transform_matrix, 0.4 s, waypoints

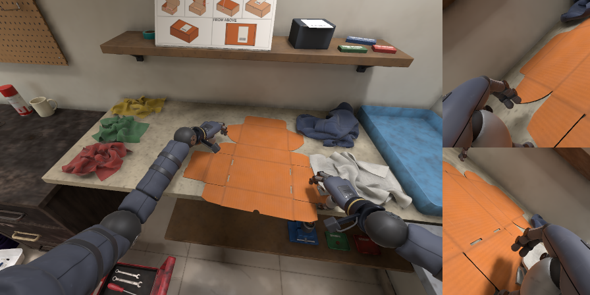R 520 -252 850, 40 11 -91, 88 23 42, 59, tips 15 11 124, 24 84 125, 6 84 125, -10 40 66, -21 39 60. L 735 106 850, 38 -17 -91, -82 38 -42, 59, tips 15 -11 124, 24 -84 125, 7 -85 125, -10 -40 66, -22 -39 60. Base. Head 8 44. Camera 130 12 1393, 71 10 -69, 14 -99 0
right matrix: -0.260 0.877 0.404 0.520 0.966 0.235 0.111 -0.252 0.002 0.419 -0.908 0.850; gripper: 0.059; thumb: 0.015 0.011 0.124; index: 0.024 0.084 0.125; middle: 0.006 0.084 0.125; ring: -0.010 0.040 0.066; little: -0.021 0.039 0.060
left matrix: -0.418 -0.825 0.381 0.735 -0.909 0.379 -0.175 0.106 0.000 -0.419 -0.908 0.850; gripper: 0.059; thumb: 0.015 -0.011 0.124; index: 0.024 -0.084 0.125; middle: 0.007 -0.085 0.125; ring: -0.010 -0.040 0.066; little: -0.022 -0.039 0.060
base: 0.000 0.000 0.000
head: 0.141 0.767

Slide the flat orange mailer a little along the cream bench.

right matrix: -0.259 0.877 0.405 0.525 0.966 0.234 0.111 -0.243 0.003 0.420 -0.908 0.849; gripper: 0.061; thumb: 0.015 0.008 0.124; index: 0.024 0.085 0.125; ring: -0.010 0.040 0.067
left matrix: -0.415 -0.826 0.381 0.726 -0.910 0.376 -0.175 0.103 0.001 -0.420 -0.908 0.849; gripper: 0.062; thumb: 0.015 -0.008 0.124; index: 0.024 -0.085 0.125; little: -0.021 -0.039 0.060
